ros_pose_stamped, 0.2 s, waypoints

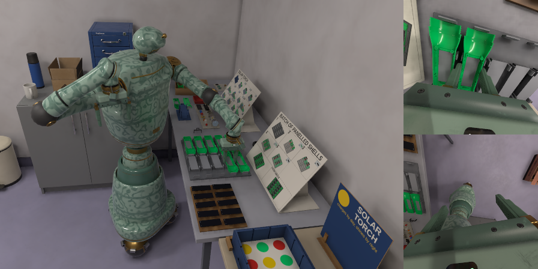R 238 -364 317, 1 1 -100, -43 -90 -1, 110. L 602 24 40, -1 -1 -100, -74 -68 2, 41. Base. Camera 1071 -1107 895, -42 75 -51, 85 52 6
right_pose: {position: {x: 0.2379, y: -0.3638, z: 0.3168}, orientation: {x: -0.975, y: 0.220, z: -0.006, w: 0.005}}
right_gripper: {position: 0.1100}
left_pose: {position: {x: 0.6020, y: 0.0238, z: 0.0399}, orientation: {x: 0.915, y: -0.402, z: -0.004, w: 0.009}}
left_gripper: {position: 0.0410}
base: {forward: 0.0000, left: 0.0000, turn_left: 0.000}

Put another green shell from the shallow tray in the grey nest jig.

right_pose: {position: {x: 0.2378, y: -0.3636, z: 0.3169}, orientation: {x: -0.975, y: 0.220, z: -0.006, w: 0.005}}
left_pose: {position: {x: 0.6024, y: 0.0236, z: 0.0384}, orientation: {x: 0.915, y: -0.402, z: -0.003, w: 0.009}}
left_gripper: {position: 0.0343}
